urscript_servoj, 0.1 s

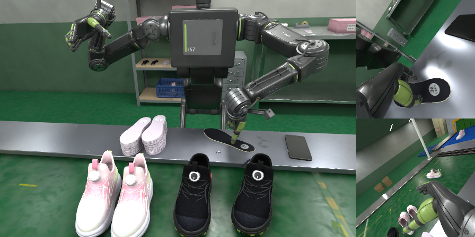R joints -1 62 47 144 -118 83 -71, 395 -347 395, 72 56 -40, 60 -80 -5, 96, tips 15 -12 123, 21 106 124, 4 106 125, -13 107 122, -28 104 102. L joints 79 31 -106 92 110 -91 -139, 350 144 18, -2 -12 -99, 96 -27 1, 27, tips 11 -18 124, 16 -74 125, 6 -45 63, -10 -43 56, -22 -42 51. Torso joints 397. Camera 1147 40 513, -88 -13 -46, -13 99 -3
servoj([-0.0261, 1.0772, 0.8167, 2.5075, -2.0649, 1.4527, -1.2440]) # right
rq_move(0) # right
set_thumb([0.015, -0.012, 0.123]) # right
set_index([0.021, 0.106, 0.124]) # right
set_middle([0.004, 0.106, 0.125]) # right
set_ring([-0.013, 0.107, 0.122]) # right
set_little([-0.028, 0.104, 0.102]) # right
servoj([1.3791, 0.5336, -1.8437, 1.6090, 1.9173, -1.5863, -2.4209]) # left
rq_move(184) # left
set_thumb([0.011, -0.018, 0.124]) # left
set_index([0.016, -0.074, 0.125]) # left
set_middle([0.006, -0.045, 0.063]) # left
set_ring([-0.010, -0.043, 0.056]) # left
set_little([-0.022, -0.042, 0.051]) # left
set_torso([0.397])

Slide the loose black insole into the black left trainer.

servoj([-0.0266, 1.0779, 0.8142, 2.5087, -2.0673, 1.4519, -1.2420]) # right
servoj([1.3635, 0.5940, -1.8398, 1.6324, 1.9470, -1.5266, -2.3273]) # left
rq_move(183) # left
set_thumb([0.015, -0.017, 0.125]) # left
set_index([0.015, -0.077, 0.126]) # left
set_middle([0.006, -0.044, 0.070]) # left
set_ring([-0.010, -0.041, 0.062]) # left
set_little([-0.021, -0.040, 0.056]) # left
